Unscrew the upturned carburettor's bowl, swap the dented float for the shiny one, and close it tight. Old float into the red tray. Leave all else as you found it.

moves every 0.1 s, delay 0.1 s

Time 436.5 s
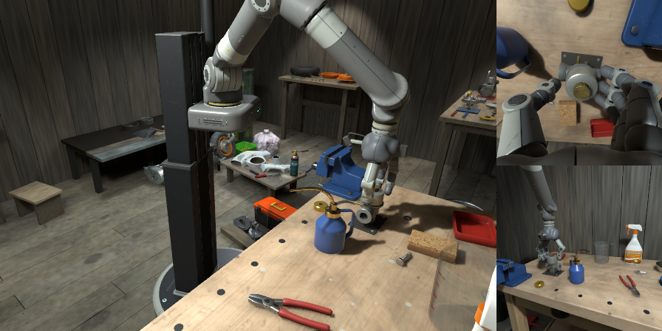C524 R589614460500600500573500568068t500454676i530544678m500545678r470544678e517486493

R499500501500551500500e508495510
R500500502500551500500
R500500502500550500500
R500500502500550500500
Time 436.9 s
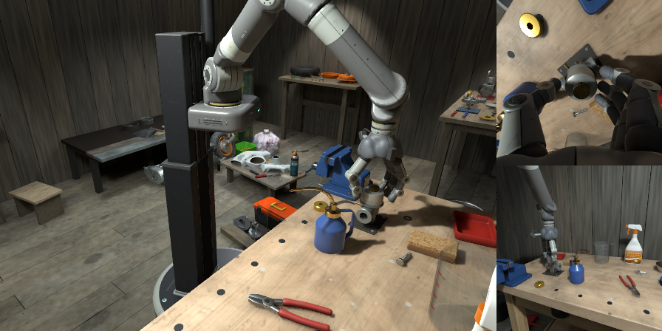C524 R589614461500600500600500496068t500454676i530544678m500545678r470544678e521484498

R500500501500551500500
R501500501500551500500
R501500501500551500500
R501499501500551500500
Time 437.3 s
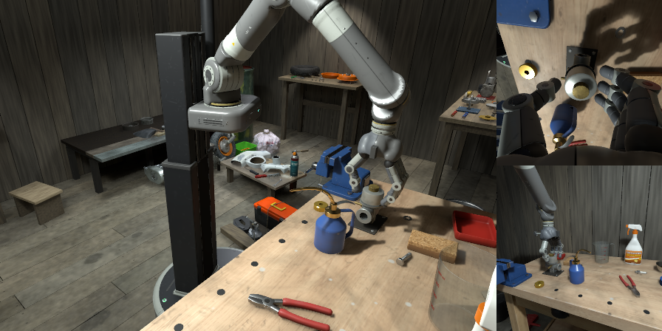C524 R589614461500600500567500426068t500454676i530544678m500545678r470544678e527482504

R501499500500550500500e509499510
R501500500500550500500
R501501500500551500500
R502500500500551500500
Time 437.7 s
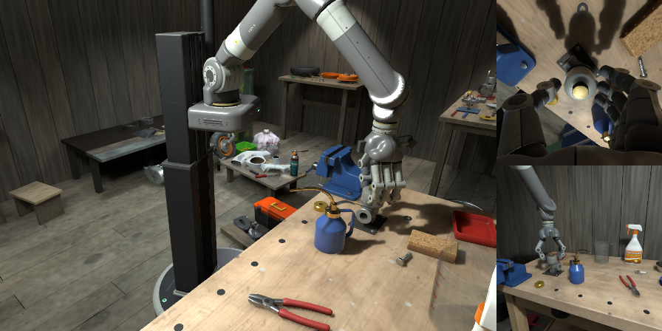C524 R590614461500600500495500400068t500454676i530544678m500545678r470544678e532482510

R502500500500550500500
R501500499499550500500
R500500499499551500500
R500500500500551500500
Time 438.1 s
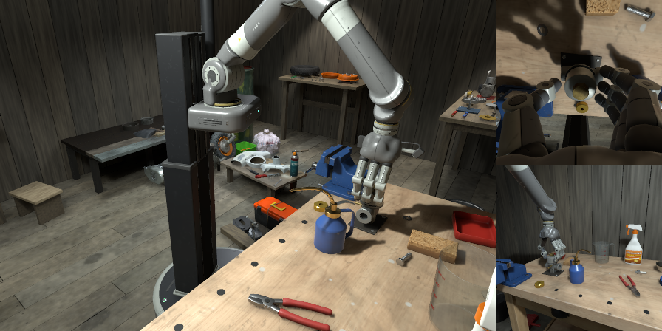C524 R590614461500600500425500433068t500454676i530544678m500545678r470544678e537483516

R501500499500551500500e511503511
R501500498500550500500
R500500499500550500500
R499500499500550500500
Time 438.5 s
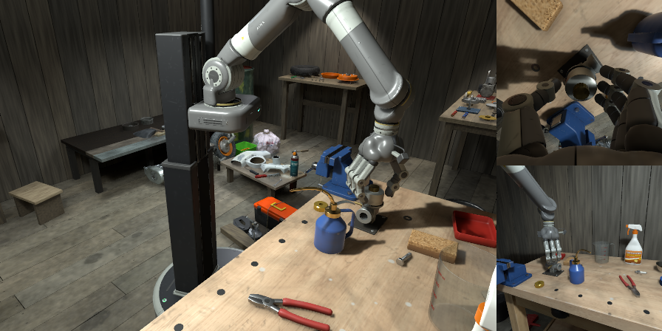C524 R591614460500600500400500506068t500454676i530544678m500545678r470544678e543484522

R499500499500551501500
R499500499500551501500
R499500500500551500500e512506514
R499500500499547500500
